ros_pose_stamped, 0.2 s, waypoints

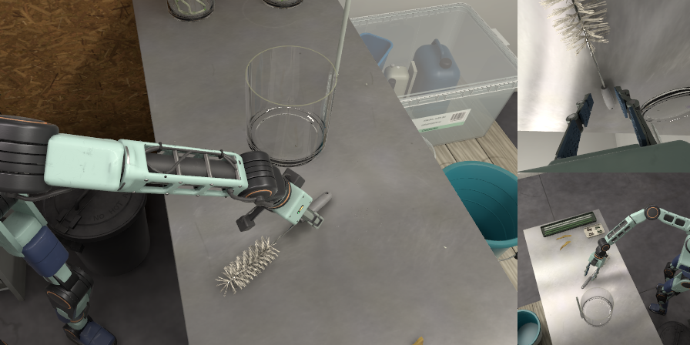R 623 415 42, 15 48 -86, -98 20 -6, 51. Camera 847 -155 926, -32 54 -78, 86 51 1
pose: {position: {x: 0.6232, y: 0.4152, z: 0.0416}, orientation: {x: -0.618, y: 0.742, z: 0.143, w: 0.219}}
gripper: {position: 0.0515}

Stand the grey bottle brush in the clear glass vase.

pose: {position: {x: 0.6298, y: 0.4458, z: 0.0357}, orientation: {x: -0.618, y: 0.756, z: 0.118, w: 0.180}}
